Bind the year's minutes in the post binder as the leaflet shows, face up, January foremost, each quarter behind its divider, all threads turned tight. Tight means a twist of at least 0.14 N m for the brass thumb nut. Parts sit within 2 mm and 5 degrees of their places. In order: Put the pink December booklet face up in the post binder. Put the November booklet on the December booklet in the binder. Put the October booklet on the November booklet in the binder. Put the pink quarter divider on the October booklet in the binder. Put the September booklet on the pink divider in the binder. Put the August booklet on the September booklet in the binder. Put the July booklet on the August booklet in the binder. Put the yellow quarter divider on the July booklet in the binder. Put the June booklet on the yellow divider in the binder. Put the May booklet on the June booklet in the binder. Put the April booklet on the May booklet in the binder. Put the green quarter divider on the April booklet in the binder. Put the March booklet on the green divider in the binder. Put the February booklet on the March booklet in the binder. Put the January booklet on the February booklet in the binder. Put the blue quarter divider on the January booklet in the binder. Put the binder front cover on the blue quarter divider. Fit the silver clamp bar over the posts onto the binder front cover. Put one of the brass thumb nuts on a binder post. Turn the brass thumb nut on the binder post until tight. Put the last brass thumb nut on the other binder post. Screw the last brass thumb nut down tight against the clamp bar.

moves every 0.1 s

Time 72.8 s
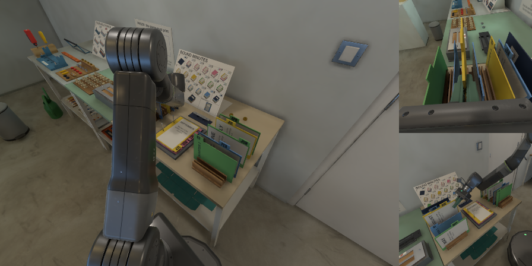C546 R434620444432551554563503577004e468537339 E456545

R503436499500500501500
R506447496500501502500
R508462491500503504500
R512481483500507509500
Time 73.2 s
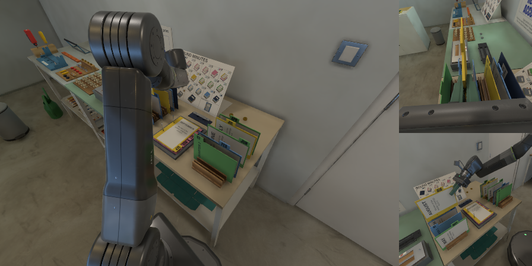C546 R437598443432549555565505576004e468529329 E456545

R516496476500511514500
R518505469499516520500
R519508464498520525500
R519510460497523528500
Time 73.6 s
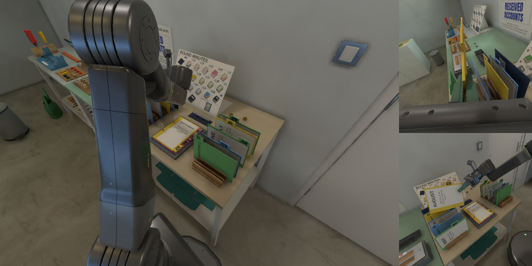C546 R443598433434534566574522563004e468524321 E456545

R517510460497525530500
R515508461496526531500
R514507462496526531500
R513509464497526531500
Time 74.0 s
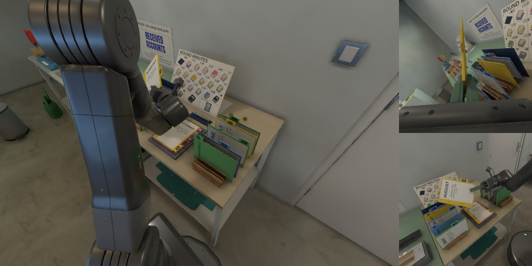C546 R452602414456510589572563529004e462520314 E456545

R512514466497526531500
R512522469497526531500
R513529470497526530500
R514535473498524528500
